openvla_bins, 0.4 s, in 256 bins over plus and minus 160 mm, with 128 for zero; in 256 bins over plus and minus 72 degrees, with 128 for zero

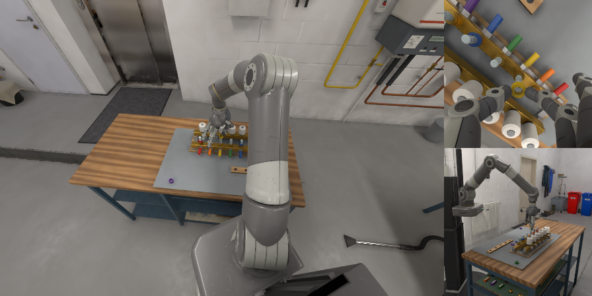R -8 -79 982, 1 62 78, -83 45 -34, 20, tips 0 -22 176, 30 98 175, 0 22 178, -30 98 175. Base. Head -22 51. Camera 862, 0 -63 -77

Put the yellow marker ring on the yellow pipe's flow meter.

128 131 132 128 128 128 9 128 128 128 128 128 128 128 128 128 128 128 128 128 128 128 128 128
